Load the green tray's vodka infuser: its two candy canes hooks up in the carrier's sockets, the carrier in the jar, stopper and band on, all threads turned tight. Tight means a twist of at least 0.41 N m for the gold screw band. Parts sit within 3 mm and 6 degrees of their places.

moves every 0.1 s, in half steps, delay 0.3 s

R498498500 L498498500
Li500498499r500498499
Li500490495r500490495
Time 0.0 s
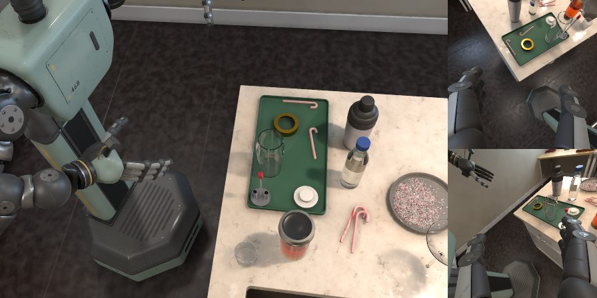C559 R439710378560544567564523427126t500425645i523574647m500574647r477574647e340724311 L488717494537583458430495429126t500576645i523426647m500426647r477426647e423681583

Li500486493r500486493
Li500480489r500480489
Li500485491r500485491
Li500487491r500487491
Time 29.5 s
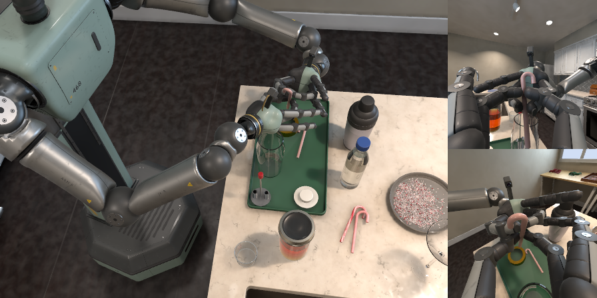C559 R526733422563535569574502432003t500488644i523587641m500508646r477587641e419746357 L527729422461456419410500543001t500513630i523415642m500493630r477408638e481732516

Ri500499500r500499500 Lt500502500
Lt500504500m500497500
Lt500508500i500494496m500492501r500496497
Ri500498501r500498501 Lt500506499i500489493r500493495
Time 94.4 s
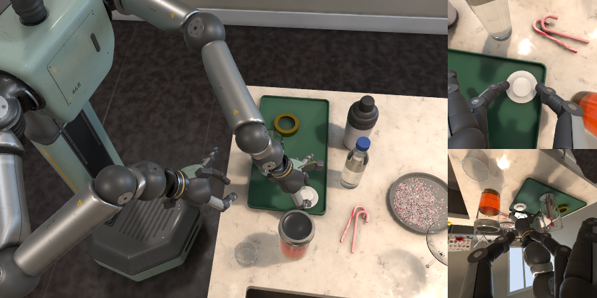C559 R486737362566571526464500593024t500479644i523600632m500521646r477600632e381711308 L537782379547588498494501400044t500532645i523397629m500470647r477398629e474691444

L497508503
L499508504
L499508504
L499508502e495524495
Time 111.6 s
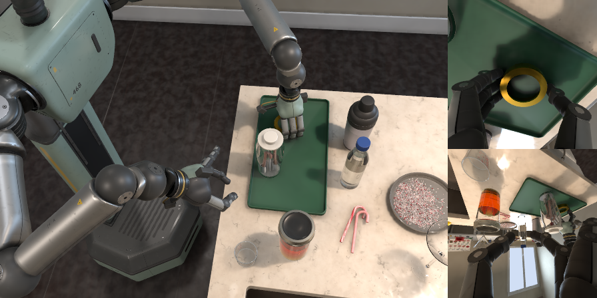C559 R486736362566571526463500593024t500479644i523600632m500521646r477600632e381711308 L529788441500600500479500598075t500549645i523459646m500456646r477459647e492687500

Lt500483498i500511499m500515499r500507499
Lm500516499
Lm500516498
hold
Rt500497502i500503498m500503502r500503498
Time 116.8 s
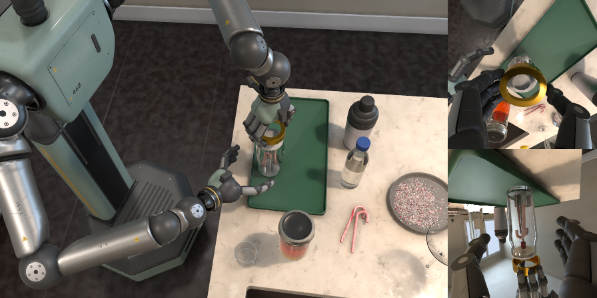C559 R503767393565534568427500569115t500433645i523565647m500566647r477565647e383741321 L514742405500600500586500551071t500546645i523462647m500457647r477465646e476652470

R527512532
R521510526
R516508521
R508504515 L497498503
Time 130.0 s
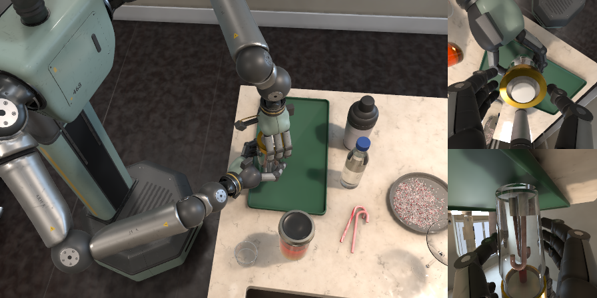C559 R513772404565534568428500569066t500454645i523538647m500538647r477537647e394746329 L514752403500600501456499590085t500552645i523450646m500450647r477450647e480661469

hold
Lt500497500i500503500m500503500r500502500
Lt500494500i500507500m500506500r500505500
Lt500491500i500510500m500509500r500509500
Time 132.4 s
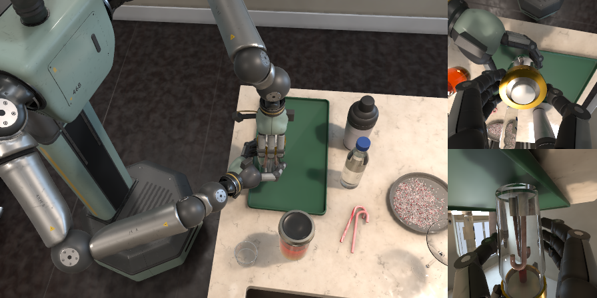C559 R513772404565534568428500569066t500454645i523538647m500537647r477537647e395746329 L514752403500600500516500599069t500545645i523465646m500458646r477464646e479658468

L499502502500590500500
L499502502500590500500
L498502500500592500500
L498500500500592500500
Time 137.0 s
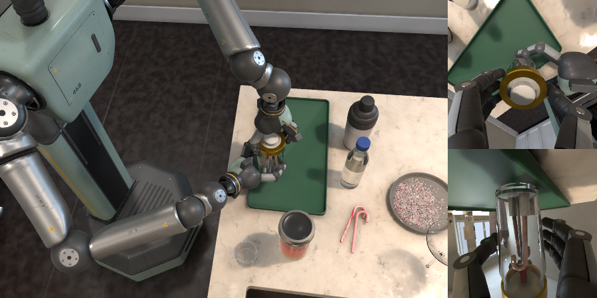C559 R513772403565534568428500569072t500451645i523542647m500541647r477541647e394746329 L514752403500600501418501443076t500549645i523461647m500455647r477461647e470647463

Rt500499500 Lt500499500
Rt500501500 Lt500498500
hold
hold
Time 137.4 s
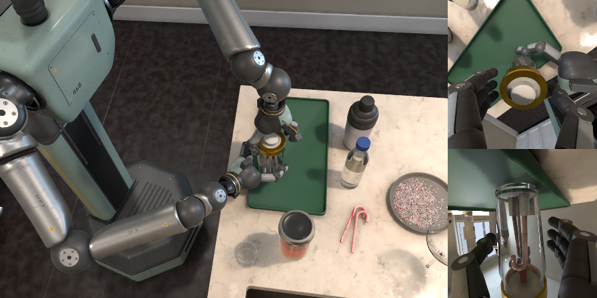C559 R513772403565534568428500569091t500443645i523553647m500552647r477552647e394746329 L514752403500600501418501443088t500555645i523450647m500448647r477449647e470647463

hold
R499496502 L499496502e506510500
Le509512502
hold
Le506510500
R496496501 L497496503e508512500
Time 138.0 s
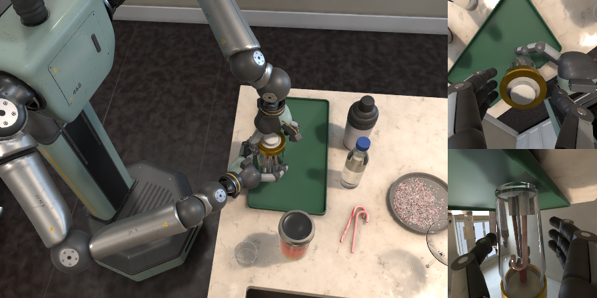C559 R513772404565534568428500569091t500444645i523554647m500554647r477554646e394746329 L514752403500600501418501443087t500553645i523449647m500448647r477449647e471648464

R493496496 L497488503e507508502
R484496487 L499476502e502502501
R473490476 L497456505500500498500e500494506
R465482468 L490438509e498488515
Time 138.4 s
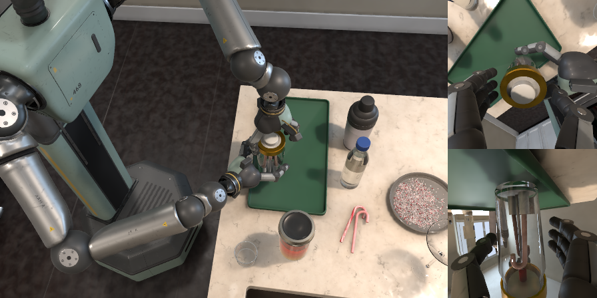C559 R513771403565534568428500569091t500444645i523554647m500554647r477554646e394745329 L514751403500600501418500443087t500553645i523449647m500448647r477449647e472649465

R459474461 L476428520
R454470458 L463424532
R452464456 L453424543
R451458453 L448428548
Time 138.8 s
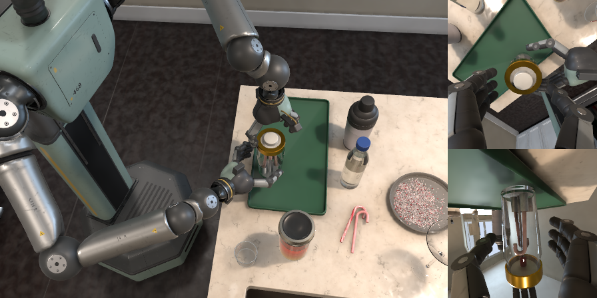C559 R506768396565534568428500570091t500444645i523554647m500554647r477554646e386743323 L512739405501600500418501443087t500553645i523449647m500448647r477449647e470644470

R451456453 L456446540
R456458455 L472464528
R467468467 L487484514
R481480480 L497496505
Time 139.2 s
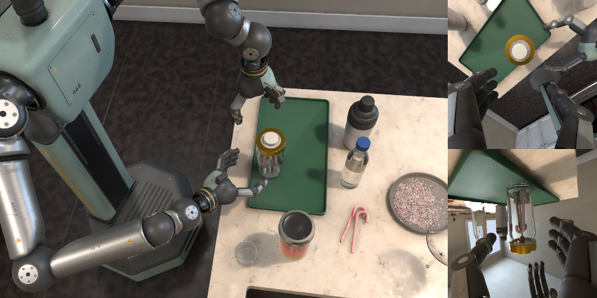C559 R496760385566534567428500570091t500444645i523554647m500554647r477554646e375737316 L502725414501600500418501443087t500553645i523449647m500448647r477449647e465634482

R490490492 L500500502
R496496499
hold
hold
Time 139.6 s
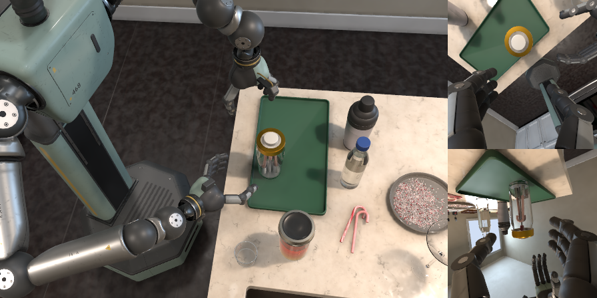C559 R491755380565534568428500569091t500444645i523554647m500554647r477554646e370733313 L501722415501600501418501443087t500553645i523449647m500448647r477449647e464632483

hold
hold
hold
hold
hold
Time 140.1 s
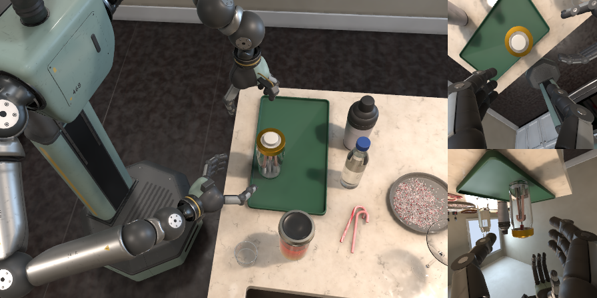C559 R490755380565534568428500569091t500444645i523554647m500554647r477554646e369733313 L501722415501600501418501443087t500553645i523449647m500448647r477449647e464632483

hold
hold
hold
hold
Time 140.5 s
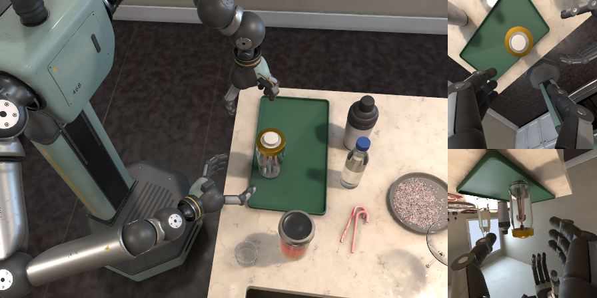C559 R490755380565534568428500569091t500444645i523554647m500554647r477554646e369733313 L501723415501600501418501443087t500553645i523449647m500448647r477449647e464632483

hold
hold
hold
hold
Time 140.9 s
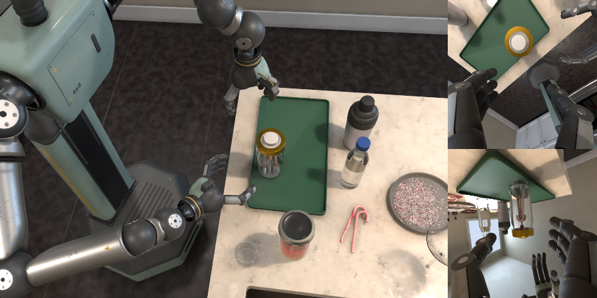C559 R490755380565534568428500569091t500444645i523554647m500554647r477554646e369733313 L501722415501600501418501443087t500553645i523449647m500448647r477449647e464632483

done
